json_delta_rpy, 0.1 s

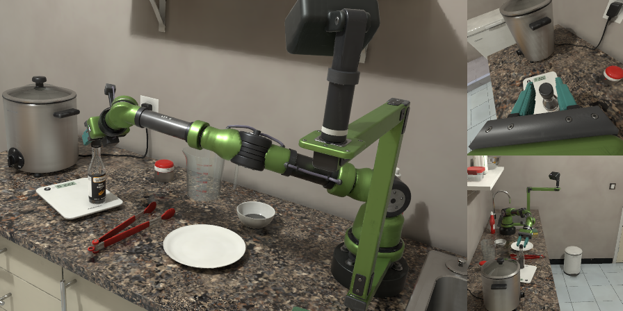R 725 148 205, 77 -33 -55, -39 -92 0, 42. Camera -173 999 625, 46 -82 -35, -86 -51 8

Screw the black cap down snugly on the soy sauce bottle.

{"arm": {"position": {"x": 0.2, "y": -0.1, "z": 1.5}, "rotation": {"roll": 0.0, "pitch": 0.0, "yaw": 3.7}}}
